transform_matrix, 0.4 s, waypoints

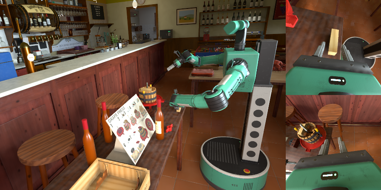R 628 -100 283, 79 21 -58, 25 -97 0, 33. L 475 217 43, 1 -80 -60, -100 -2 0, 56. Base. Camera 247 1578 665, 34 -87 -35, -94 -35 -6
right matrix: 0.562 0.253 0.788 0.628 0.148 -0.967 0.206 -0.100 0.814 0.001 -0.581 0.283; gripper: 0.033
left matrix: 0.008 -1.000 0.013 0.475 -0.601 -0.016 -0.799 0.217 0.799 -0.002 -0.601 0.043; gripper: 0.056
base: 0.000 0.000 0.000

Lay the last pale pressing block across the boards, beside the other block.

right matrix: 0.562 0.253 0.787 0.628 0.148 -0.967 0.205 -0.100 0.813 0.001 -0.582 0.283
left matrix: 0.014 -1.000 0.020 0.475 -0.601 -0.024 -0.799 0.217 0.799 -0.001 -0.601 0.043; gripper: 0.020
